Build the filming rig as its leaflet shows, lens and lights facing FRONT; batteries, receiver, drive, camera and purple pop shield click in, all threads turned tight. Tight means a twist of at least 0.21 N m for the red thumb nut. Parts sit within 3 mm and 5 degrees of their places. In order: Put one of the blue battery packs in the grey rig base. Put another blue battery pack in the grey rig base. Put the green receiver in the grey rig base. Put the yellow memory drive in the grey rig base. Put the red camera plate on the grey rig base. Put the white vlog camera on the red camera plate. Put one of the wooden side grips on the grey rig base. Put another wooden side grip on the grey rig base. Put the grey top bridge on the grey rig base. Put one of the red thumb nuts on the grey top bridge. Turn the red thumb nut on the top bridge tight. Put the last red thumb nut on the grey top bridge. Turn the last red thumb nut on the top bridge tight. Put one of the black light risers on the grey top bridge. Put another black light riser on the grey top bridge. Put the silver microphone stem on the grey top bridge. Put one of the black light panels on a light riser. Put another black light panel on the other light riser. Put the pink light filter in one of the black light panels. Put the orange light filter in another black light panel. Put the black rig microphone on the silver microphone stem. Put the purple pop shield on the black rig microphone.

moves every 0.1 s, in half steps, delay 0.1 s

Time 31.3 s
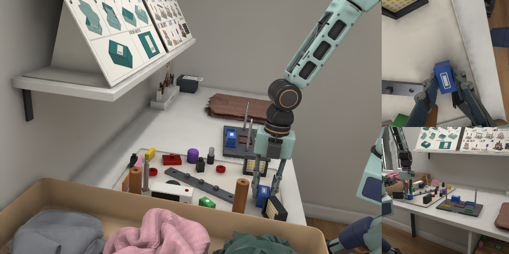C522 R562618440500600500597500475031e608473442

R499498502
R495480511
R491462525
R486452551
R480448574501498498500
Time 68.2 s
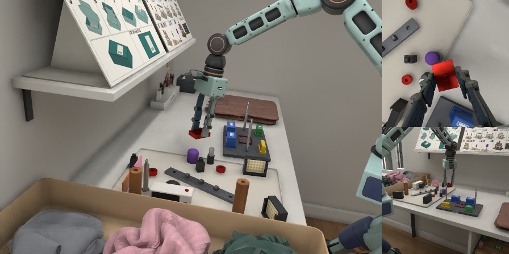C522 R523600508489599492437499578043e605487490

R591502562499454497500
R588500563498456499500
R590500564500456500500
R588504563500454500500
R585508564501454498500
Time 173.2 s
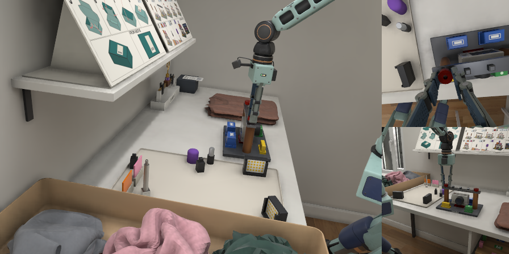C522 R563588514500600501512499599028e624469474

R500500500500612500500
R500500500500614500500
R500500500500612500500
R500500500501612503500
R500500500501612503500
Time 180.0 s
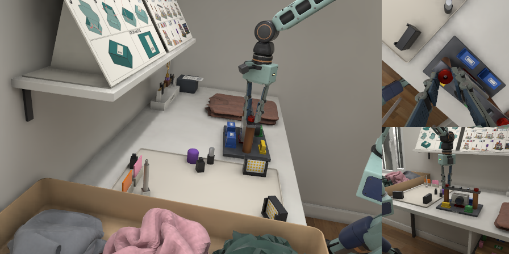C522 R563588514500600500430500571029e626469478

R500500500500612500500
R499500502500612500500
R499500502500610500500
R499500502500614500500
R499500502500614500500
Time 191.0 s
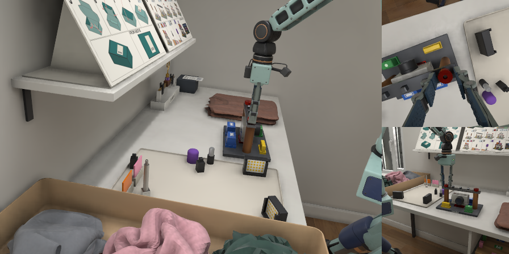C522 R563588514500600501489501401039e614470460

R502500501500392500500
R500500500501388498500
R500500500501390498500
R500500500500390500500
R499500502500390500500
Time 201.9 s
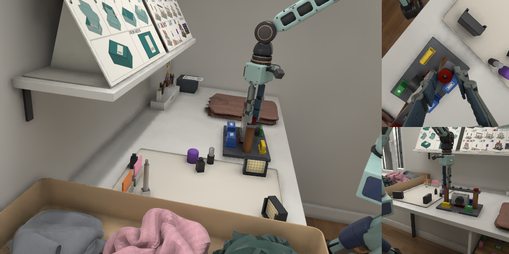C522 R563589514501600501436501424039e631472486

hold
R501502498499502502478
R503502499499510502500
R503502499500548500500
R501502498500586500500
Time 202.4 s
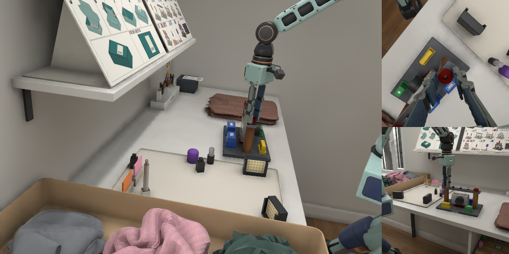C522 R563589514500600500429500429030e632472486

R500502500500604500500
R500500500500608500500
R500500500500608500500
R500500500500608500500
R500500500500608500500
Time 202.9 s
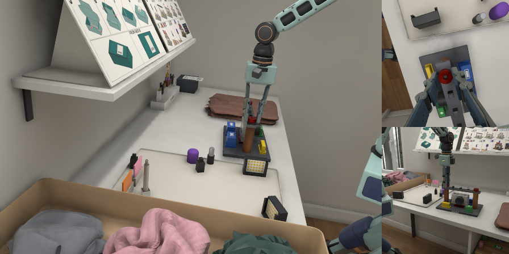C522 R563589514500600501402500520029e628470480

R500500500500604500500
R500500500499584502500
R500500500499562502500
R500500500500552500500
R500500500500550500500
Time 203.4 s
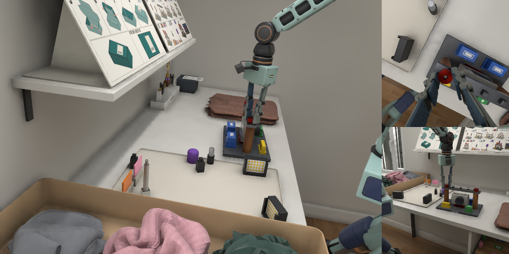C522 R563589514500600500446499584028e626469477

R500500500500548500500
R500500500500548500500
R500500500500550500500
R498500499500550500500
R498500499500548500500
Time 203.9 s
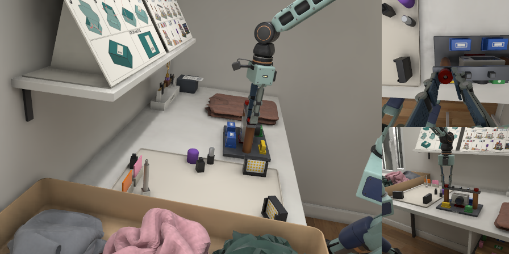C522 R563589514500600501491499600028e624469475

R498500499499550502500
R500500500499550502500
R500500500498548499500
R501500498498536499500
R498500499500524500500
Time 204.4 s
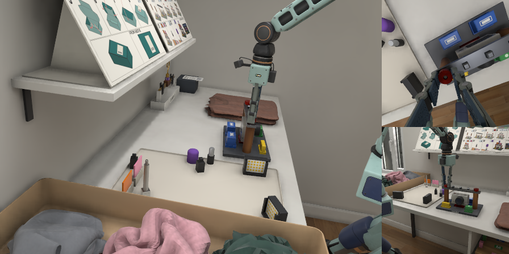C522 R563589514500600500536500593027e623469473

R500500500500518500500
R500500500500516500500
R501500498500518500500
R500500500500498500500
hold
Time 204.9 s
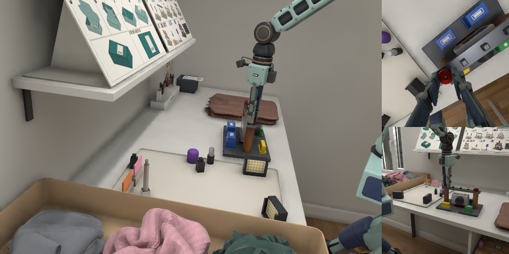C522 R563589514499600501549500587027e622469472

hold
hold
hold
R500500500500510500500
R500500500500520500500
R500500500500516500500
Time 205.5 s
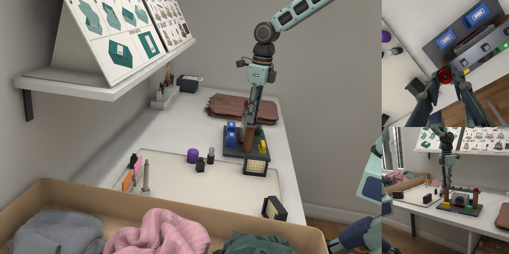C522 R563589514500600501550500587027e622469472

hold
R500500500500504500500
hold
R500500500500502500510
hold
hold
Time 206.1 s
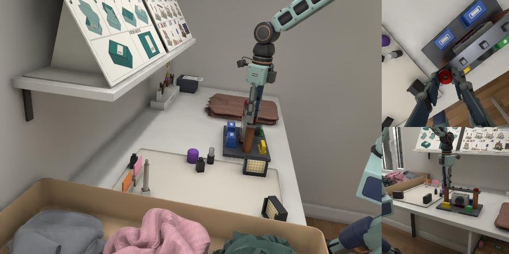C522 R563589514500600501553500585033e622469472

R500500500500502500500
R500496500
R500480500
R498462499
R488460488500506500500
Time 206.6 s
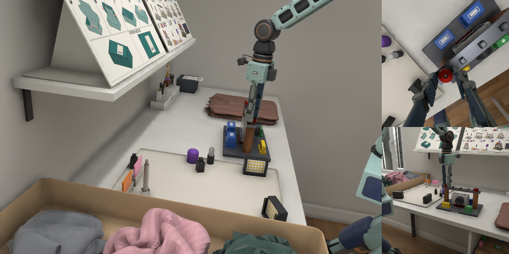C522 R563586514500600501554500584037e623469471

R472470474500512500500
R453492459498520499500
R439508446498528499500
R430526440501532498500
R428536440500532500500
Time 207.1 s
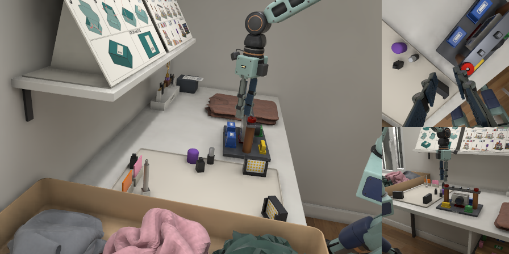C522 R551583504500600500569500573037e620469468

R430544440499532502500
R432546441499532502500
R433546444500530500500
R432548446500530500500
R434546447501532503500
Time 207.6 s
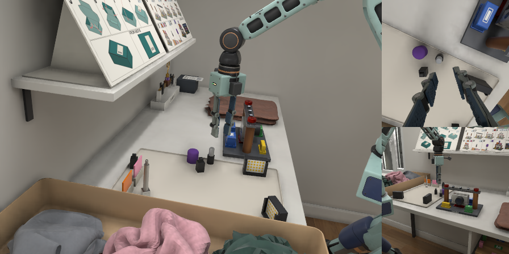C522 R532595488501600501587499549037e604477465

R440542449501530503500
R456538461499520502500
R473532477499512502500
R488518492
hold
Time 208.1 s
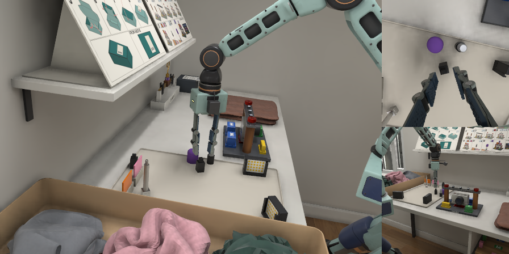C522 R520605477501600501595499531037e591486460

R500500500
hold
hold
R499506502500502500500
R499516502
R497524501
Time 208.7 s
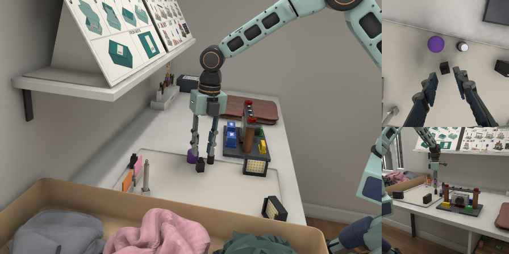C522 R520606477500600501595500530037e590487460

R499530502
R499534502
R500536500
R500534500
R500526500
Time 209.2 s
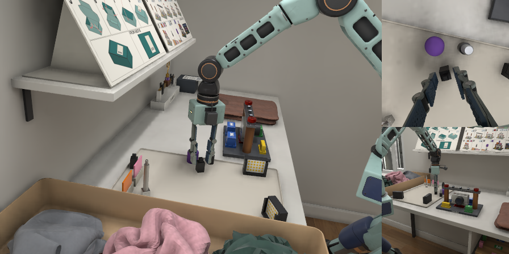C522 R519615478500600501595500530037e587491461

R500514500
hold
hold
R500500500502500501473
hold
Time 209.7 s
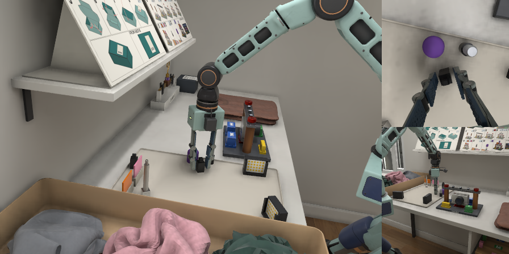C522 R519618478500600501595500530037e585492461

R500500500500500500500
hold
hold
hold
hold
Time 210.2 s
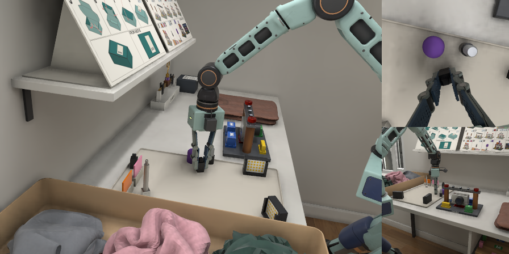C522 R519618478500600501595500530021e585492461

hold
R502496501
R505474502500502500500
R514450508500504500500
R532432521498508499500
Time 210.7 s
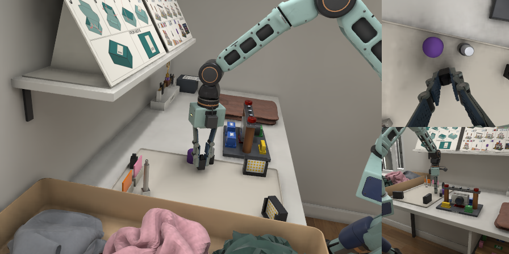C522 R520614478500600501596500529021e587491461

R550424535498514499500
R559426550498518499500
R563432561498518499500
R562440567499518497500
R558444572499516497500
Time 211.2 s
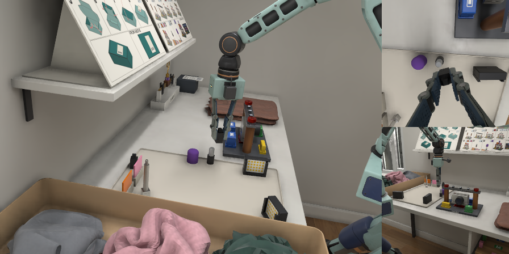C522 R535595491499600500599501515021e602478463

R556448575499516497500
R560450577501516498500
R562454578501516498500
R563460579501516498500
R565474579503516499500
